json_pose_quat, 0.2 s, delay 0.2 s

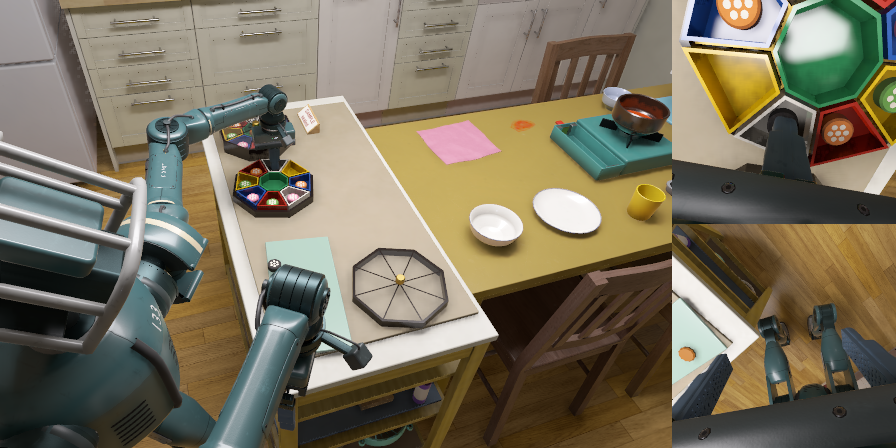R 352 21 254, 0 0 -100, 0 -100 0, 110. L 103 768 46, -1 1 -100, -88 -47 0, 0. Base. Camera 438 -337 937, -10 71 -70, 98 18 5
{"right": {"position": [0.352, 0.021, 0.254], "rotation": [0.000, -1.000, 0.000, 0.000], "gripper": 0.110}, "left": {"position": [0.103, 0.768, 0.046], "rotation": [0.001, -0.856, 0.516, 0.004], "gripper": 0.000}, "base": [0.000, 0.000, 0.000]}

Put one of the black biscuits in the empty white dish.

{"left": {"position": [0.103, 0.768, 0.054], "rotation": [0.000, -0.856, 0.517, 0.004]}}
